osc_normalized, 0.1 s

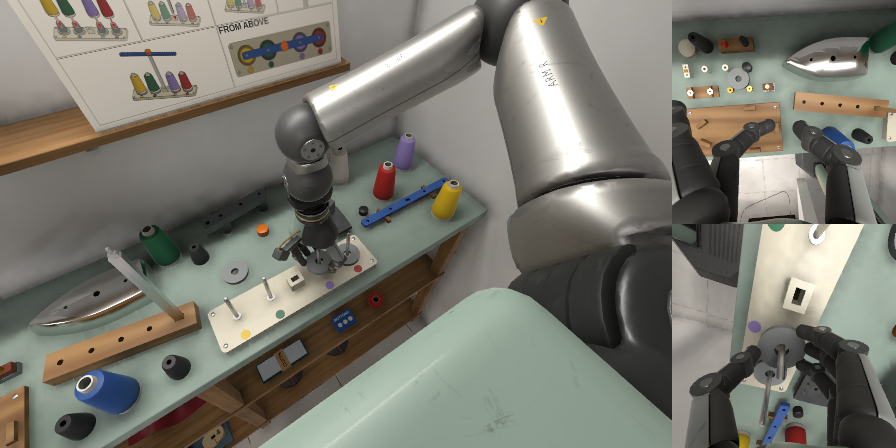R 428 -194 65, -1 -2 -100, 93 37 -2, 50, tips 0 -37 145, 23 22 147, 0 31 147, -23 20 147. L 490 359 213, 30 -4 -95, -14 -99 0, 20, tips 0 19 145, 23 -102 129, 0 -18 147, -23 -102 129. Base. Camera 118 -40 610, 53 -34 -78, -54 -84 0

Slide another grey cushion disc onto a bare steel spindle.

[0.002, 0.000, -0.044, 0.000, 0.000, 0.000, 0.44, 0.000, 0.000, 0.000, 0.000, 0.000, 0.000, 0.000, 0.000, 0.000, 0.000, 0.000, 0.000, 0.000, 0.000, 0.000, 0.000, 0.000, 0.000, 0.68, 0.000, 0.000, 0.000, 0.000, 0.000, 0.000, 0.000, 0.000, 0.000, 0.000, 0.000, 0.000, 0.000, 0.000, 0.000]
